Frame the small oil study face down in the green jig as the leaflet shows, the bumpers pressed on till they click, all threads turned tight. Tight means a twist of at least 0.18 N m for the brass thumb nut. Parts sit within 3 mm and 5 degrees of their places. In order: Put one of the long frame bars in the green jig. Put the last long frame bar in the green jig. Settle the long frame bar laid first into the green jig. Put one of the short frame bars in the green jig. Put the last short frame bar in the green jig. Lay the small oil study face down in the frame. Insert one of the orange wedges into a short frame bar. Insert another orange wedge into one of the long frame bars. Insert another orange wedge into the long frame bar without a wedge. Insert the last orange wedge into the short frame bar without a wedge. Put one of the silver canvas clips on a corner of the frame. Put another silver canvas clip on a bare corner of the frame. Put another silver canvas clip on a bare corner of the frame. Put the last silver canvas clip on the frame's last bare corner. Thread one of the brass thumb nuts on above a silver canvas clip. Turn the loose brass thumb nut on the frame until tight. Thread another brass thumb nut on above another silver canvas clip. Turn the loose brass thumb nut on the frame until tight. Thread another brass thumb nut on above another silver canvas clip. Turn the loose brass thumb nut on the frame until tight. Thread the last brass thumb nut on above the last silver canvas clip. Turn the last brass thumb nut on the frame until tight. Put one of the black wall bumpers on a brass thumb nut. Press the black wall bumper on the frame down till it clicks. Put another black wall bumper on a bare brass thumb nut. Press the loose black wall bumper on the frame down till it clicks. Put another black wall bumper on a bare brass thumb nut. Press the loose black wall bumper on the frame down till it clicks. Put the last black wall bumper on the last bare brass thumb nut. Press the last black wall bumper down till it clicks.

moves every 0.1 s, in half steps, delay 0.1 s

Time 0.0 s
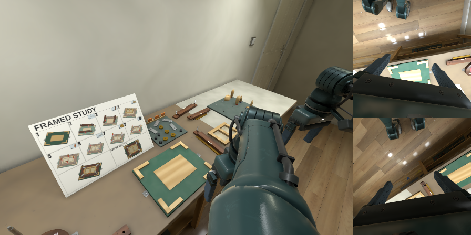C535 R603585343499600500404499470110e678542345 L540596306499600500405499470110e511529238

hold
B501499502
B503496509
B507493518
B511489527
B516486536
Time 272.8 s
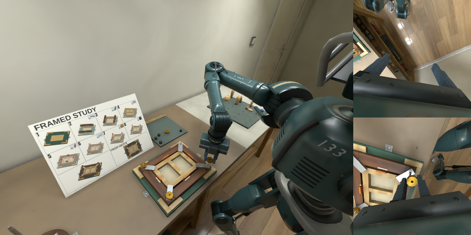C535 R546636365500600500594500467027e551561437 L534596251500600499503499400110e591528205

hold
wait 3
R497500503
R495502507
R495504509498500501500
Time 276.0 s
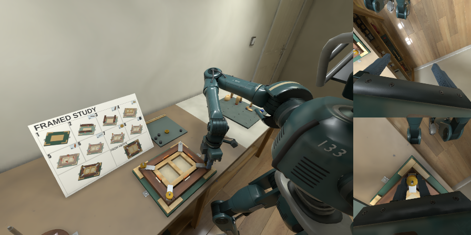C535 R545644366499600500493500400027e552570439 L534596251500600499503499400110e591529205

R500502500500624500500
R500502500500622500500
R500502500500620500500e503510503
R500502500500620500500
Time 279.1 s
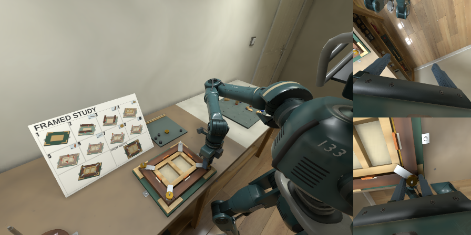C535 R545645366499600500561501579034e555583440 L534596251500600499503499400110e591529205

R499500498500378500500
R500500500500378500500
R500500500500378500500e495484497
R500500500500378500500
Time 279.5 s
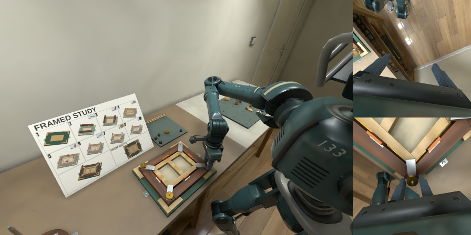C535 R545645366500600500479500598034e554580440 L534596251500600499503499400110e591529205

R500500500500378500500
R498500501500380500500
R500500500500378500500e495484497
R500498500500378500500
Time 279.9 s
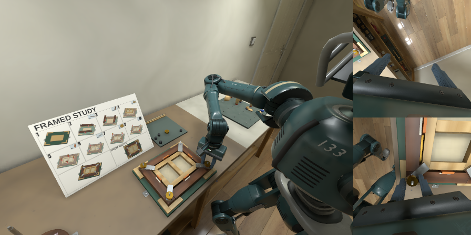C535 R545645366499600500407500536034e553576440 L534596251500600499503499400110e591528205

R500498500500380500500
R500500500500380500500
R500500500500380500500e496484498
R500500500500378500500
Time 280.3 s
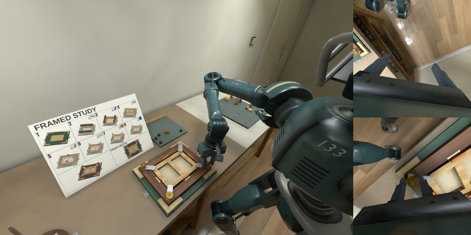C535 R545644366499600500407499462034e553575439 L534596251500600499503499400110e591529205

R500500500500378500500
R500500500500380500500
R498500501500378500500e495482494
R500500500500378500500
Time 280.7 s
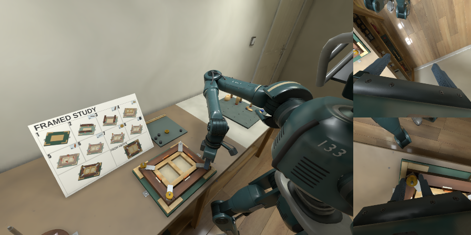C535 R545644366499600499469499405034e552572439 L534596251500600499503499400110e591529205

R500498500500378500500
R501500502500380500500
R500500500500386500500
R500500500500426500500
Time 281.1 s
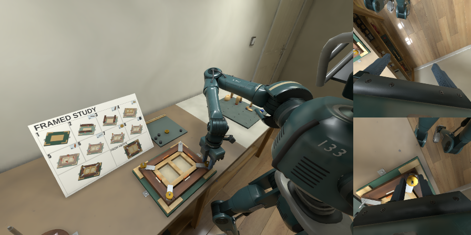C535 R545644366499600499561500421034e552569438 L534596251500600499503499400110e591528205

hold
hold
R500500500500500500500
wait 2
R500500500500548500481e500500500
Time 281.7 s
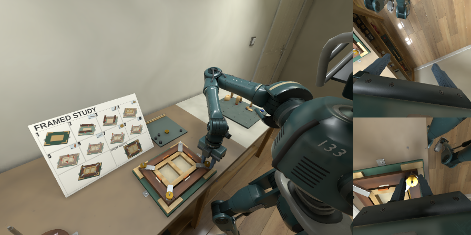C535 R545644366500600499571500429034e551568438 L534596251500600499503499400110e591528205

R500500500500598500500
R500500500502620499500
R500500500502622499500e500510500
R500500500500622500500
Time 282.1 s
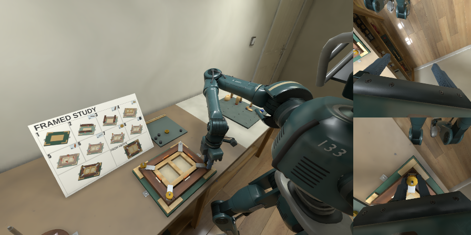C535 R545644366500600500513500401027e552570439 L534596251500600499503499400110e591528205

R500500500500624500500
R500500500500622500500e504512505
R500500500500620500500
R500500500500622500500
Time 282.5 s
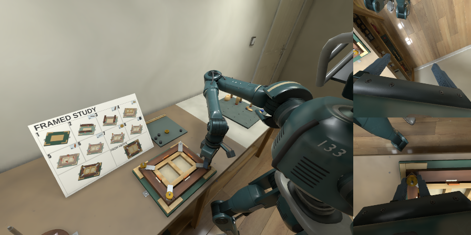C535 R545644366500600499432499427027e552572439 L534596251500600499503499400110e591529205

R500500500500622500500
R500500500500622500500e502508499
R500500500500622500500
R500500500500622500500
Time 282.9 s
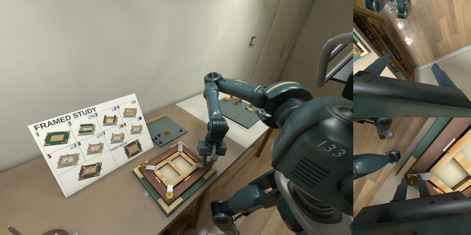C535 R545644366499600499400499506027e553575440 L533596251500600499503499400110e591529205

R500500500500622500500
R500500500500624500500e502510499
R500500500500622500500
R500500500500620500500
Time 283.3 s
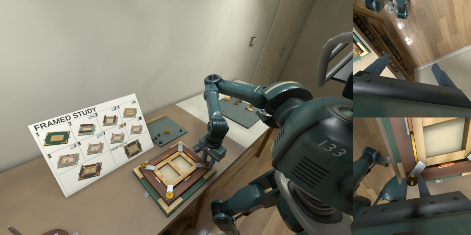C535 R545644366499600500440500580027e554578440 L534596251500600499503499400110e591528205

R500500500499622498500
R500500500499622498500e504512499
R502500499500622500500
R502500499500622500500
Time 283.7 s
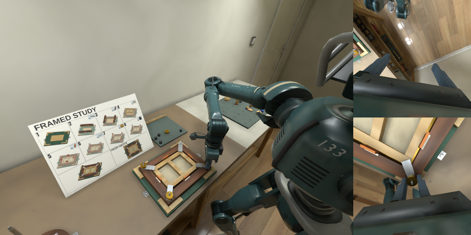C535 R545644366499600500534501594027e555581440 L534596251500600499503499400110e591528205

R502500499500622500500e502510499
R500500500500622500500
R500500500500614500500
R500500500500572500500
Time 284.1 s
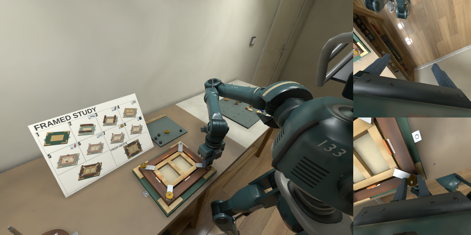C535 R545644366499600500589501545027e555583440 L534596251500600499503499400110e591528205

R500500500500530500500
hold
hold
R500500500500450500510
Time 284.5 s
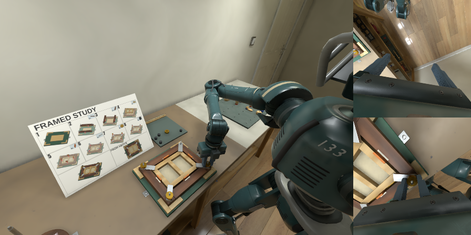C535 R545644366499600500597501524027e556585440 L534596251500600499503499400110e591528205

R500500500500400500507e494484499
R500500500500378500500
R500500500500378500500
R502500499500376500500
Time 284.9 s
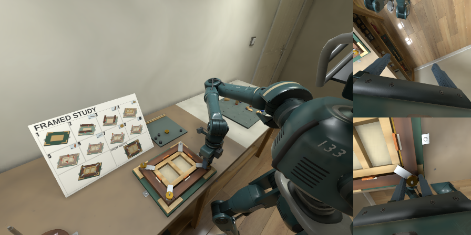C535 R545644366499600500562501579034e555582440 L534596251500600499503499400110e591529205

R500500500500376500500e496482501
R500500500500378500500
R500500500500376500500
R500500500500376500500
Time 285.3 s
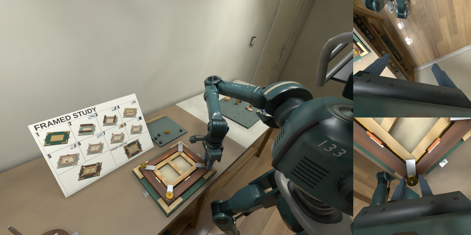C535 R545644366499600500468500595034e554579440 L534596251500600499503499400110e591528205

R500500500500376500500e495484497
R500500500500376500500
R500500500500378500500
R500500500500376500500
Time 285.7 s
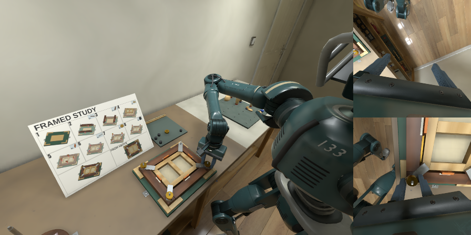C535 R545644366499600500411500545034e553577440 L534596251500600499503499400110e591528205

R500500500500376500500e495482497
R500500500500378500500
R500500500500376500500
R500500500500376500500
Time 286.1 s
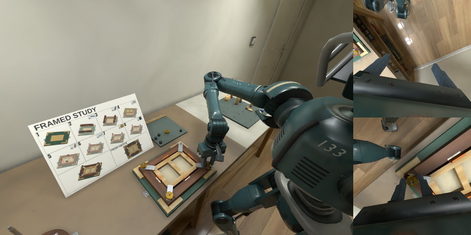C535 R545645366499600500414499449034e553573439 L534596251500600499503499400110e591529205

R500500500500376500500e496484498
R500500500500376500500
R500500500500378500500
R500498500500376500500
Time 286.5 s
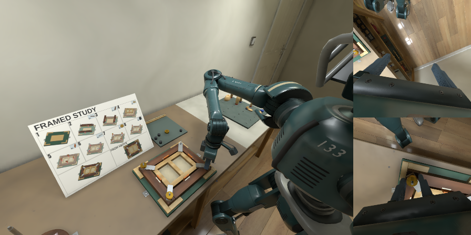C535 R545645366499600499485499401034e552571439 L534596251500600499503499400110e591529205

R498500501500376500500e498482494
R498500501500376500500
R500500500500376500500
R500500500500376500500
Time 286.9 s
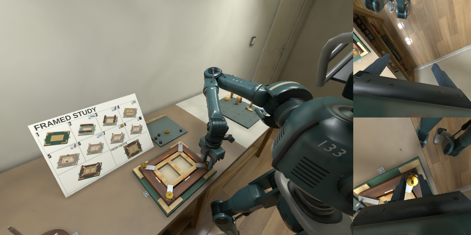C535 R545644366500600499567500426034e551568438 L534596251500600499503499400110e591529205

R500500500500386500500e495484494
R500500500501424502500
hold
hold
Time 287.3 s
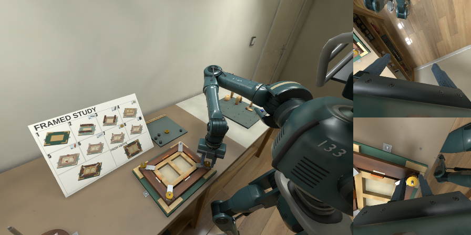C535 R545644366499600500596501472034e550566437 L534596251500600499503499400110e591529205

hold
R500500500500548500481
R500500500500598500500
R500500500499622498500
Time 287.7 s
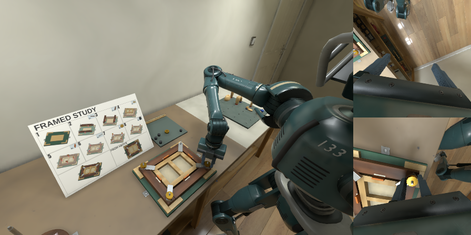C535 R545644366499600500587501451028e551566437 L534596251500600499503499400110e591529205

R500500500499622498500e505508506
R500500500500622500500
R500500500500624500500
R500500500500624500500
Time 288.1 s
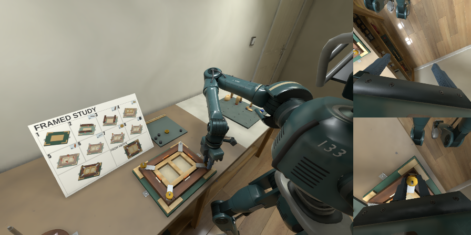C535 R545644366499600500507500400027e552570438 L534596251500600499503499400110e591529205

R500500500500624500500
R500500500500622500500e504510505
R500500500500624500500
R500500500500622500500
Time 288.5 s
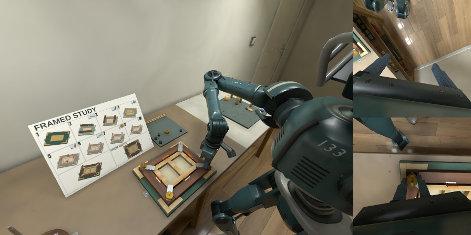C535 R545644366499600500436499423027e552572439 L533596251500600499503499400110e591528205

R500500500500624500500e503512500
R500500500500624500500
R500500500500622500500
R500500500500624500500e503512500
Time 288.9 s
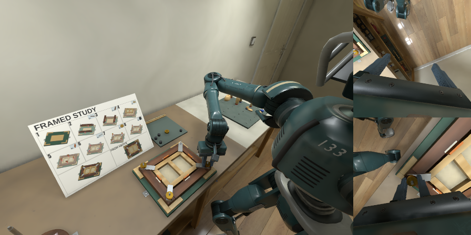C535 R545645366500600500401500512027e553576440 L534596251500600499503499400110e591528205

R500500500500622500500
R500500500500624500500
R500500500500624500500e504512502
R500500500500622500500
